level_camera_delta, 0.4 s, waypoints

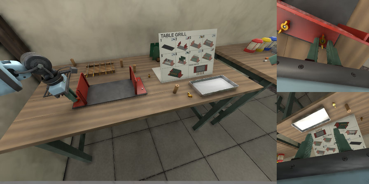R 384 113 224, -1 88 47, -100 -1 -1, 50. L -340 379 315, 14 99 4, 42 -3 -91, 19. Base. Head 0 47. Camera 424, 0 73 69, 100 0 0

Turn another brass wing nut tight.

R499498499500500500500 L500506500501501499481 E499499
